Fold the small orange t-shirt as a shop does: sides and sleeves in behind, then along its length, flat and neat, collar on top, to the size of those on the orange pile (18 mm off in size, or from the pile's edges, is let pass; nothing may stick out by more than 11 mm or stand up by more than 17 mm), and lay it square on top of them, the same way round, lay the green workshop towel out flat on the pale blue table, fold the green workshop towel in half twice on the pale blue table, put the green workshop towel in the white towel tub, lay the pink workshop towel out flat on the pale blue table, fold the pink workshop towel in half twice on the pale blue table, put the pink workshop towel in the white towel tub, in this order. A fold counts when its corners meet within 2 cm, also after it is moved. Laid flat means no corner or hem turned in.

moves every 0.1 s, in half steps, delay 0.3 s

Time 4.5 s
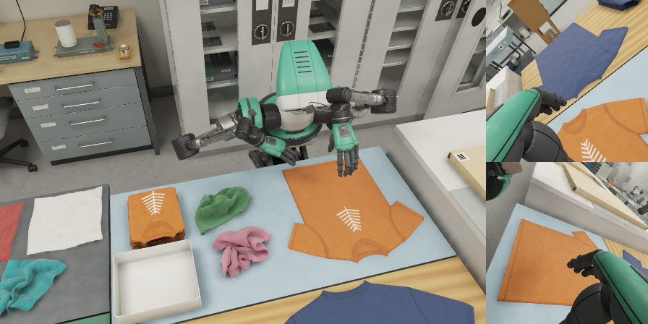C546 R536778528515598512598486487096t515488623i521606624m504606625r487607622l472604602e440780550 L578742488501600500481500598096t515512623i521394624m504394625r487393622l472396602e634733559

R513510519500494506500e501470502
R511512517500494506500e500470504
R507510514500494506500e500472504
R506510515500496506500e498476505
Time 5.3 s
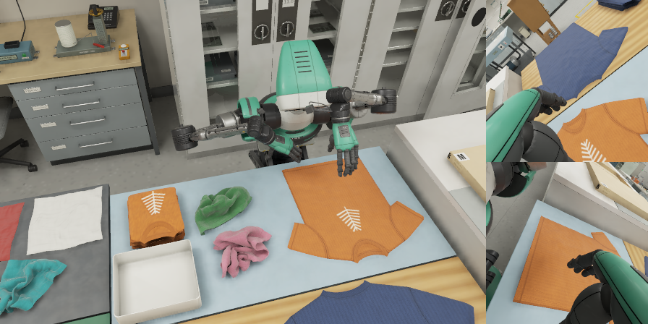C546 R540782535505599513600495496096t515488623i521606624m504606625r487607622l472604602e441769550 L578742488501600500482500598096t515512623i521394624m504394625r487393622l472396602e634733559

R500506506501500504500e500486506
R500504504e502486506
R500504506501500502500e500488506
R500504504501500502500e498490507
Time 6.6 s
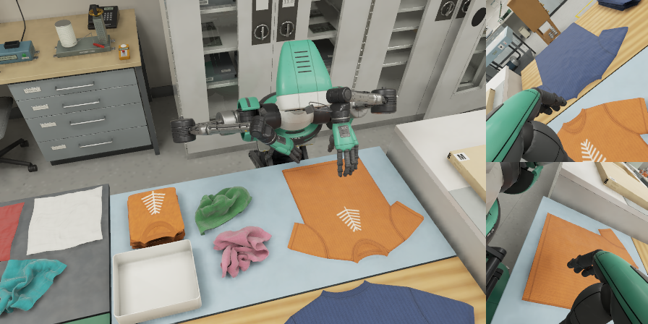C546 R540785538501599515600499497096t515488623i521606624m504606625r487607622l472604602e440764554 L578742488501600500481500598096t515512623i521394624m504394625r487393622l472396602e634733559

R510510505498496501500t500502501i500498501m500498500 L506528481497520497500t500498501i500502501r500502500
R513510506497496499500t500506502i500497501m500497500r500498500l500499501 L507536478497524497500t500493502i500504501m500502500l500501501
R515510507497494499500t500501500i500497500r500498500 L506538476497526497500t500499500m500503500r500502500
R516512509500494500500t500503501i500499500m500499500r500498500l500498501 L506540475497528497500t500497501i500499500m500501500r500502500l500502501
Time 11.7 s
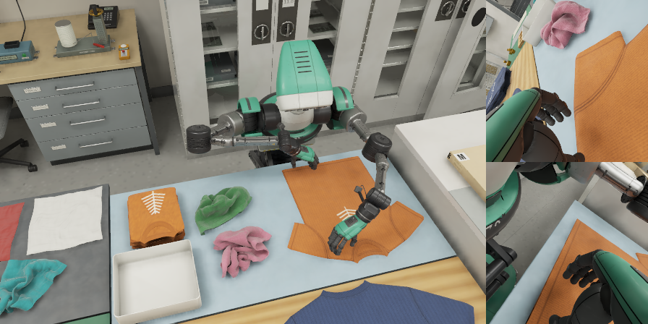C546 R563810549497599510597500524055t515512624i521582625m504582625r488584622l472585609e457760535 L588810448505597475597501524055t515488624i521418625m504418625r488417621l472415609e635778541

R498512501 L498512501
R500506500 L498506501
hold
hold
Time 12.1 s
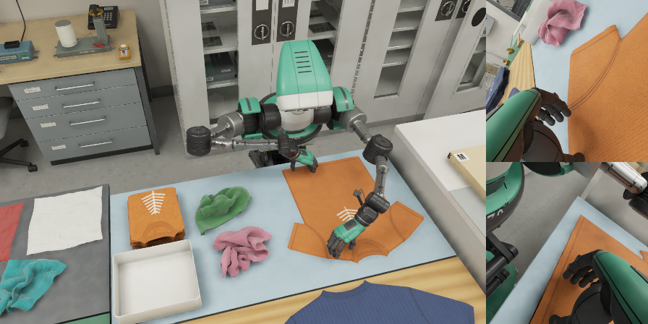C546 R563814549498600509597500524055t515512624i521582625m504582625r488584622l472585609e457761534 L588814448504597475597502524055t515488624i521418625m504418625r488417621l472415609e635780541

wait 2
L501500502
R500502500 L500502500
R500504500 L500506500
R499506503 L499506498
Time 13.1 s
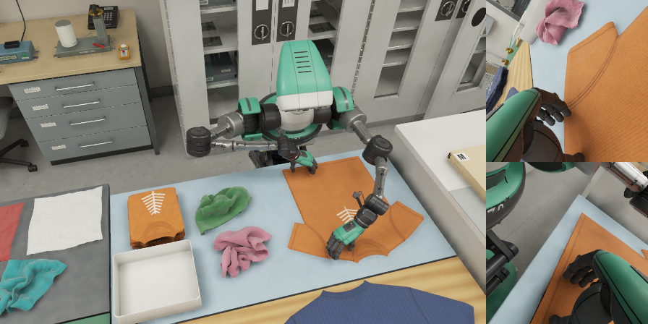C546 R563816549498600509597500524055t515512624i521582625m504582625r488584622l472585609e457762534 L588816448504597475597502524055t515488624i521418625m504418625r488417621l472415609e635781541

R500506500 Li499500500
R500508500 L501508497
R500508500m500501500 L501508497500500500500
hold
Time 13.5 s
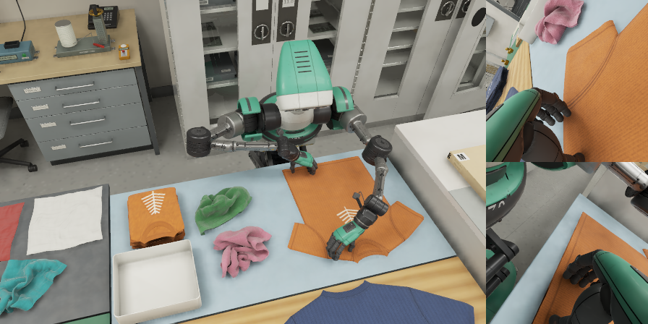C546 R563817549498600509597500524055t515512624i521582625m504582625r488584622l472585609e457762534 L588817448503597475597503524055t515488624i521418625m504418625r488417621l472415609e635782541

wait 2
Rm499502501
hold
Rm499502502 Li501500500
hold
Li501500501
Rt500501500
R499506498m500503502 L502510499
Li500499500
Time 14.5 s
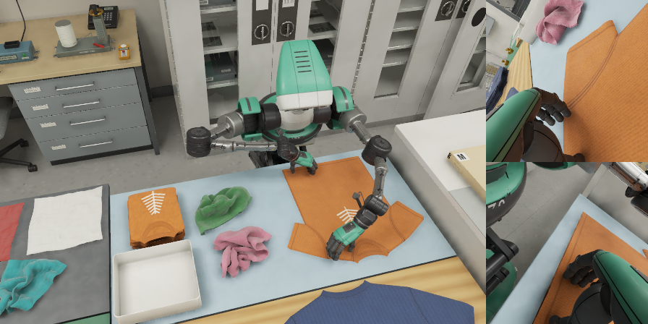C546 R563817549499600509597499524056t515511624i521582625m504581625r488583622l472585609e457762534 L588817448503597475597503523056t515489624i521418626m504418625r488417621l472415609e635782541

hold
Rm500504501
R497506499502500499500
Rt500504500i500498500m500499500r500494500l500495500 Lt501495500i500502500m500501500r500505500l500505500
Rt501513499i500493500m500496500r500493500l500493500 L501508497t501486499i500507499m500504499r500507500l500507500
Rt502521497i499489499m500493499r500494500 Lt502476497i500512499m500506499
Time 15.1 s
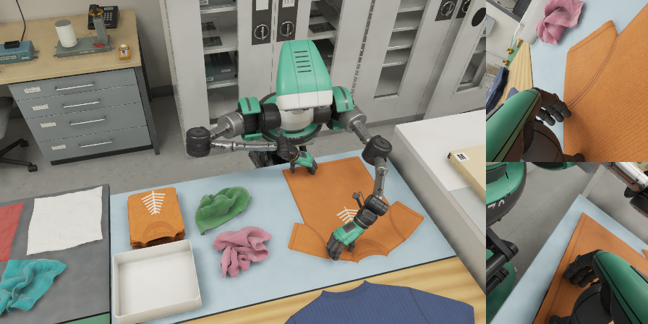C546 R563817549499600509597499524056t515511624i521582625m504581625r488583622l472585609e456763534 L588817448503597475597503523056t515489624i521418626m504418625r488417621l472415609e635782541

Rt501520497i499490499m500492499r500495500l500496500 Lt502478496i500513498m500507499r500504500l500504500
Ri500492499m500492499r500494500l500494500 Lt501487498i500510499m500507500r500506500l500506500
Rt500502500m500494500r500493500l500493500 L504508499t500498500m500506500r500508500l500507500
Rt500497501i500498500m500495501r500493500l500493500 L504508499t499504501r500507500l500507500
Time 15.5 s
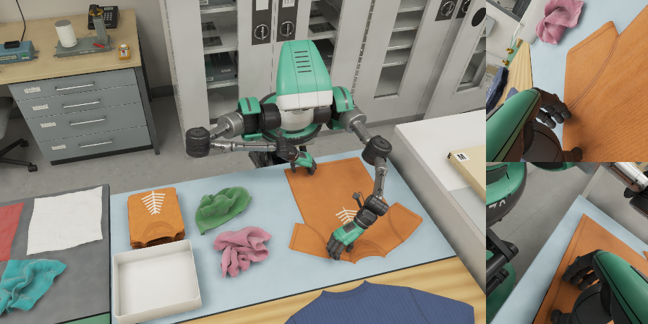C546 R563818549500600509597498524034t516527623i521573625m504577624r488576622l472578609e456763534 L587817448503597475597503523032t516472623i520426625m504423624r488423622l472422609e635782541

R500504500t500495502 Lt499505502i501501501m500503501r500506500l500506500
Rt500495502i500501501r500496500l500497500 L502510499t499505502
R500506500m500499501l500497500 Lt499504501r500503500
Rm500499501r500497500 Lm500501500r500503500l501503500
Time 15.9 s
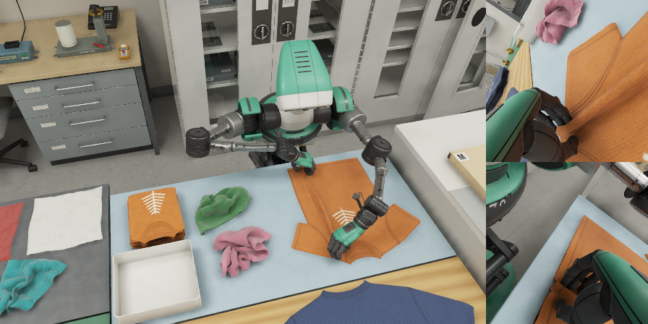C546 R563818549500600509597498524022t516531622i521568624m504570624r488568622l472570609e456763534 L588817448503597475597503523021t516467622i520432624m504430624r488432622l472430609e635782541

Rl500498500
Rt500497501r499500500l501500500 Lt500503501i500499501r499500500l500501500
Rt500493501i500503500m500503501r499505500l500505500 Lt500506501i500496501m500497500r499494500l500494500
R497506499t500490501i500506500m500506501r500510500l500510500 Lt500509501i500493501m500494500r500489500l500489500
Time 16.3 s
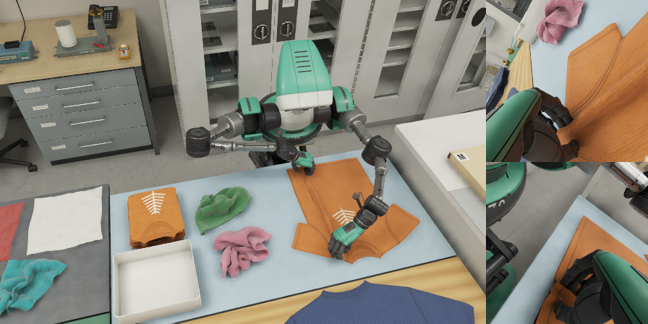C546 R563818550500600509597498524024t515529623i521568625m504568625r488564622l472566609e456763534 L587817448503597474597504523023t515471623i521433624m504431625r488437622l473435609e635782541

Rt500490501i500506501m500507501r500511500l500511500 Lt500510501i501491501m500494500r500489500l500489500
Rt499490501m500507501r500507500 Lt501509501i501491501
R499506498t499491501i500502500m500506501 Lt501508500i501492500
Rt499492500m500505500 Lt501506500i501493500
R499506498t500493500m500504500 Lt501505500
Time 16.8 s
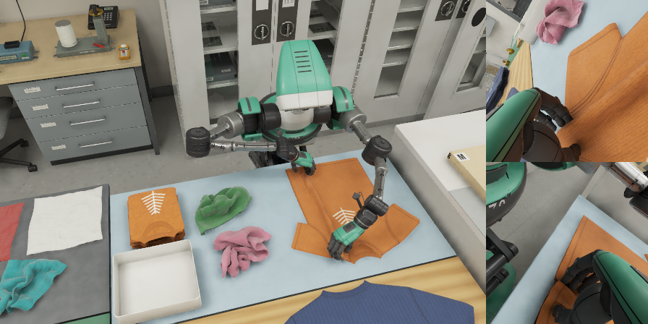C546 R563817550500600509597498524035t515523624i521574626m504572625r487575622l472577609e456763534 L588817448503597474597503523036t514478624i521429625m504426625r487425622l472424609e635782541

Rm500503501 L502510499t502504501
Li500497501
Rt500499500m500501501r500497500l500497500 Lt501498501i500503501m500502500r500502500l500502500
Rt501515498i500493499m500498500r500495500l500495500 Lt502486498i500506500m500504499r500505500l500504500
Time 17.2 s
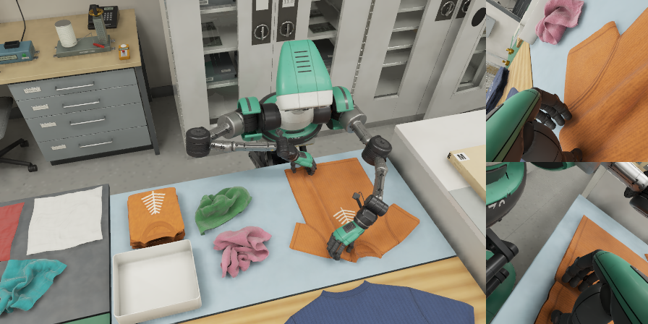C546 R563818550499600509597498524044t515517624i521575625m504577625r487576622l472578609e456763534 L587817448503597474597503523044t514483624i521423625m504425625r487424622l472422609e635782541

Rt502529493i500485497m500494499 Lt503471493i500514498m500508498r500505500l500505500
Rt504538487i500480495m500490498r500497500l500497500 Lt504466489i500519496m500510498r500505500l500505500
Rt503527489i500484495m500489498r500496500l500496500 Lt502478492m500509498r500506500l500506500
Rt501509497i500491498r500493500l500493500 L504508499t500496499i500506499m500506499r500507500l500507500
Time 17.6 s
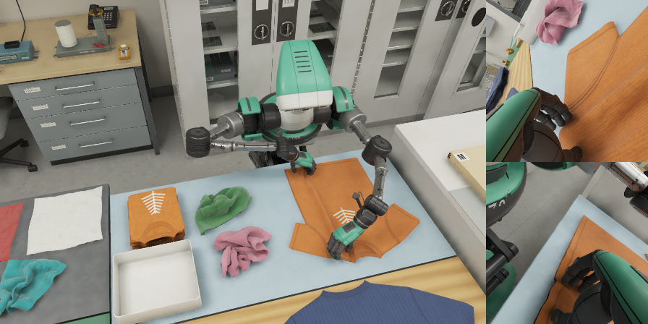C546 R563818549499600509597498524026t516530622i521568624m504574624r487572622l472574609e456763534 L587817448503597474597503523025t516469622i521428625m504430624r487428622l472426609e635782541

R500504500t499499503i499495500m500496501r500493500l500493500 Lt499505503i500502500m500503500r500506500l500506500
R500506500t499494504i499497500m500499501r500494500l500494500 Lt499508504i500501501m500501501r500505500l500505500
Rt499493504i500498500m500500501r500495500l500495500 L504510499t499509504i500500501
Rt499493503m500500501r500496500l500496500 Lt499507503i500498501m500500501r500503500l500502500
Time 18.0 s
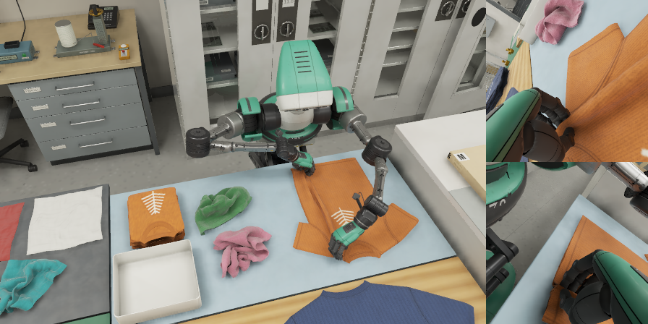C546 R563818549500600509597498524001t517546618i521561624m504564623r487565621l472567609e456763534 L587817448503597475597503523002t517455618i521438623m504438623r487436622l472434609e635782541

Rt499492503i500500501 Lt499505502i500498501l500502500
Rt499493503i500501501m500501502r500498500 Lt499504501r500502500
Rt499493502i500502501r500499500 Lt500504501i500497501r501500500
Rt499491502i500504500m500503501r500504500l500504500 L503512497t500506501i500496501m500497500r500496500l500496500
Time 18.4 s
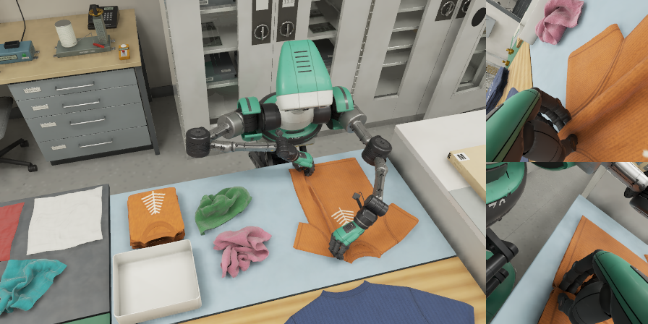C546 R563818550500600509597498524007t516540622i521560624m504563623r487560622l472561609e456763534 L588817448503597475597503523011t516464623i521438624m504438624r487440622l472438609e635782541

Rt499488502i500507501m500505501r500508500l500509500 Lt500508502i500494502m500494501r500492500l500492500
Rt499488502i500508501m500505501r500509500l500509500 L501510497t500509501m500494501r500492500l500491500
Rt499487502i500506501m500505502 Lt500509501i501493502
R499506498t499487502i500505500m500505501 Lt500508501i501493501
Rt499488502m500505502 Li501492501r500499500
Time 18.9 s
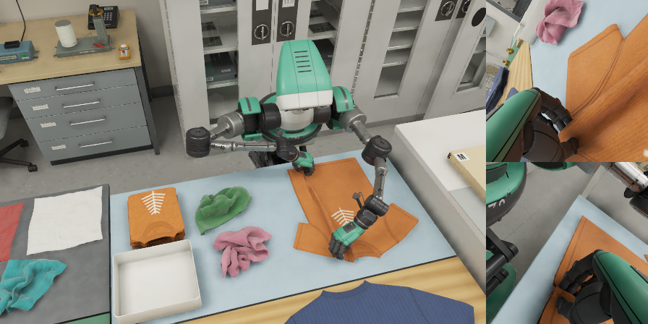C546 R563818550500600509597498524016t516534623i521565625m504565624r487565622l472568609e456763534 L588817448503597474597503523019t515469624i520437624m504434625r487435622l472432609e635782541

Rt499489502 Li501492501
Rt500501501i500499500m500501501r500495500l500496500 Lt501496500i500499501m500501500r500505500l500506500
R497506497t501516496i500491498m500497499 Lt502487497i500506499m500503499r500506500
Rt503529490i500484496m500493498 Lt502478494i500511498m500506498
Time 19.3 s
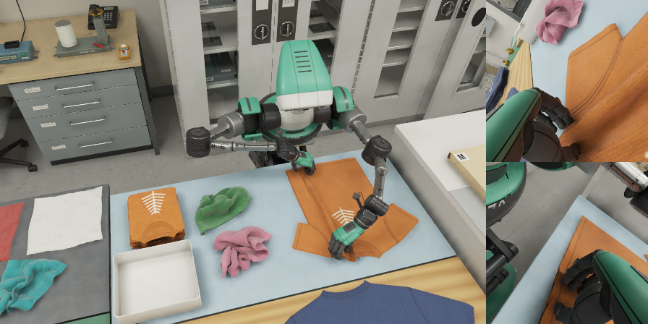C546 R563817550499600509597498524028t515527624i521570625m504569625r487569622l472571609e457763534 L588817448503597474597503523028t514475624i521432625m504431625r488431622l472429609e635782541

R499506498t503530487i500484495m500491497r500498500l501498500 L504510499t502479493i500512497m500506498r500503500l501502500
Rt502521490i499488496m500492498r500498500l501497500 Lt502480491i500512496m500507498l501502500
Rt501513494i499490497r500497500l500496500 L504508500t501488495i500509498r500503500l500503500
R500504500t501509497i499491498m500497500r500497500 L502510499t501493498i499507499m500503500
